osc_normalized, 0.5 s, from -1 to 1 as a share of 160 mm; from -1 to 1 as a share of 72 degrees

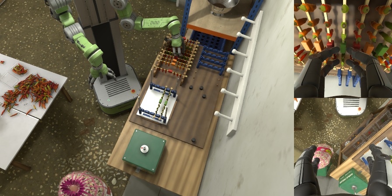R 441 -127 255, 0 0 -100, 0 100 0, 126, tips 18 -74 147, 18 74 147, -18 74 147, -18 -74 147. L 324 460 93, 27 19 -94, -71 70 -7, 15, tips 18 15 146, 18 -16 146, -18 -16 147, -18 16 146. Base. Camera 1180 -143 1373, -42 17 -89, 38 92 -1

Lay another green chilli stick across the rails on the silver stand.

[0.000, -0.002, 0.000, 0.000, 0.000, 0.000, -1.00, 0.000, 0.000, 0.000, 0.000, 0.000, 0.000, 0.000, 0.000, 0.000, 0.000, 0.000, 0.000, 0.000, -0.004, -0.033, 0.000, 0.000, 0.000, 0.71, 0.000, 0.000, 0.000, 0.000, -0.006, 0.005, 0.000, 0.009, 0.002, 0.000, -0.008, 0.002, 0.000, 0.000, 0.000]
